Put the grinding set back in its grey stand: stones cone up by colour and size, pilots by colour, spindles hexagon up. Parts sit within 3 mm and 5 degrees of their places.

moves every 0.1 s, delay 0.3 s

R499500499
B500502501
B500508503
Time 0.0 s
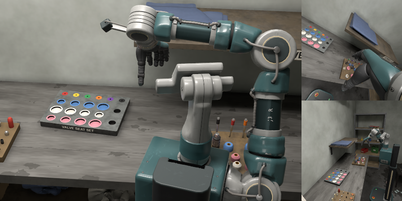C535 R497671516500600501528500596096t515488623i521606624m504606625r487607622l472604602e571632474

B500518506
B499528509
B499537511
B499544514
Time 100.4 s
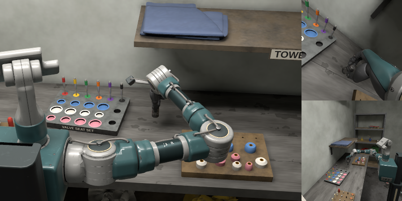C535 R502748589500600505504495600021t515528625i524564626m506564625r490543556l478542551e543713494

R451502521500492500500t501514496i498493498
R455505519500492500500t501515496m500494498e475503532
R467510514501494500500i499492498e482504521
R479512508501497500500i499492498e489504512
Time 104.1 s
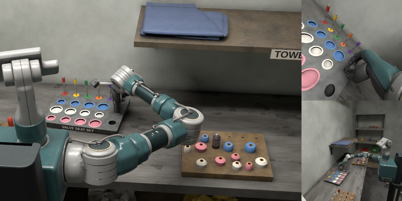C535 R469760605498600505486494599028t515525625i524569626m507568626r490543556l478542551e528719515

R500487498r500500502
R504478496r500500502l500500502
R516473490500503500500
R530473482500505500500r500500502
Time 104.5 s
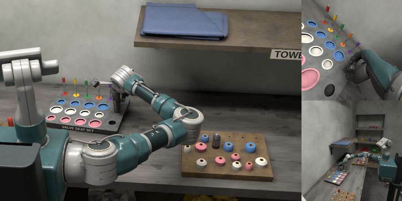C535 R469758605498600505486494599034t515523625i524572626m507571626r490541562l478540557e529719515

R541481475500507500500r500500502l501500501
R546490472500507500500e527492462
R548497471500508499500r500499501
R548497471500508499500r500499501l500499501
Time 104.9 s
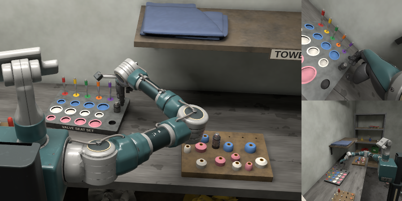C535 R478748600498600506490494599034t515522625i524572626m507571626r490541564l478540558e535715508

R548498471500508500500
R548498471500508500500
R548497471500508500500
R548498471499508500500
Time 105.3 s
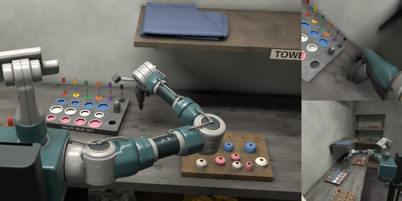C535 R498747588499600506501494600034t515522625i524572626m507571626r490540566l479539559e545713490

R548498471499508500500
R548497471500508499500
R548497471500508499500
R548498470500508500500
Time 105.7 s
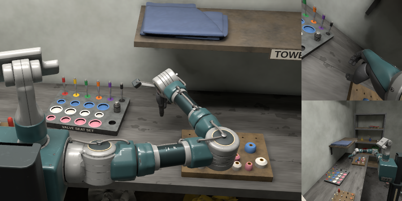C535 R515747578499600506511494599034t515522625i524572626m507571626r490540566l478539560e549711476

R548498471500508500500
R548498471500508500500
R547497472500507499500
R544497474500507500500
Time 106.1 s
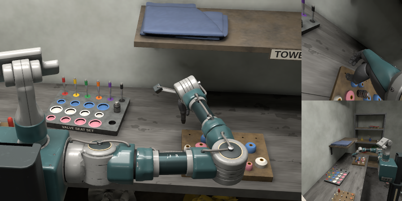C535 R538746565500600507524494597034t515522625i524572626m507571626r490540566l478539560e551706455

R534499479500506500500e498499480
R524500485500504500500e498502488
R512500492e499501494
Re499498498
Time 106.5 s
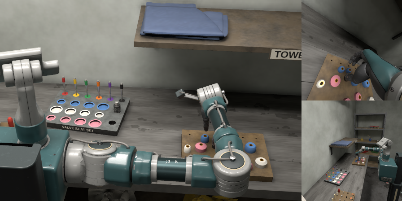C535 R557745554500600507534494594034t515522625i524572626m507571626r490540566l478539560e549704444

hold
hold
hold
hold
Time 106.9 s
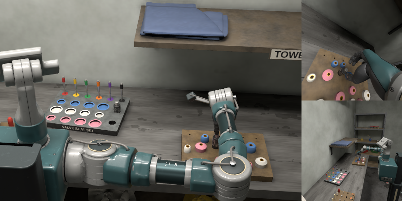C535 R562746551500600507536493593034t515522625i524572626m507571626r490540566l478539560e549704442

hold
R498507499
R498515499
R499520499
R500519499
R499517499
